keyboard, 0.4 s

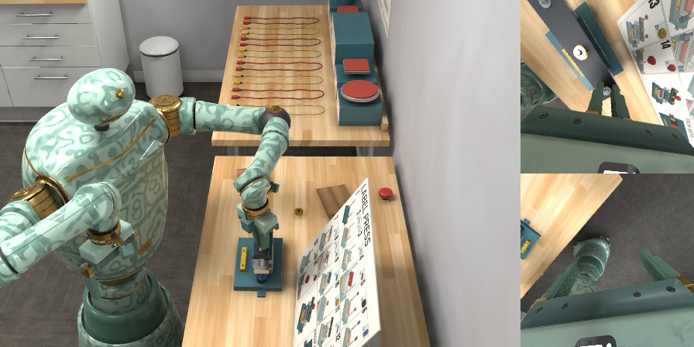R -345 1004 954, 0 100 0, -55 0 -84, 110. L -30 1183 1237, 9 99 6, 67 -2 -74, 14. Base. Camera 2147, -2 61 79, 100 3 0

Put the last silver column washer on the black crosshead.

L> f5 x3
